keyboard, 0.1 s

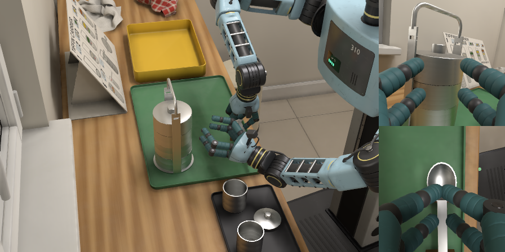R 155 1076 1284, -5 96 27, 98 0 20, 0, tips 19 -6 130, 19 6 130, -19 12 131, -19 -11 131. L 56 979 1133, -84 -24 49, 53 -12 84, 36, tips 19 26 131, 19 -26 131, -19 -26 131, -19 26 131. Base. Camera 1151, 0 65 76, 100 0 0

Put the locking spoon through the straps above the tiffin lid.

R> a4 r3 w3
